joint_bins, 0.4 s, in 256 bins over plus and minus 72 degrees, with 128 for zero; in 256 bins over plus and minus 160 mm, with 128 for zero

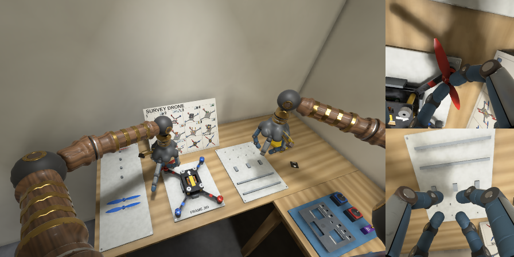R joints 77 77 -92 121 77 -95 7, 552 -399 190, 0 0 -100, 80 61 0, 38, tips 0 -29 179, 29 0 179, 0 29 179, -29 1 179. L joints 30 77 -103 92 76 -78 -59, 685 72 58, 0 0 -100, 57 82 0, 8, tips 0 13 164, 146 0 158, 0 -14 163, -146 0 157. Torso joints 430. Base. Camera 116 170 852, 68 -28 -68, -33 -94 6

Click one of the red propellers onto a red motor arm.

128 128 128 128 128 128 128 50 128 128 128 128 128 128 128 128 128 128 128 128 128 127 127 127 127 129 127 0 128 125 126 123 128 133 128 130 126 134 128 132 128 128 128 128
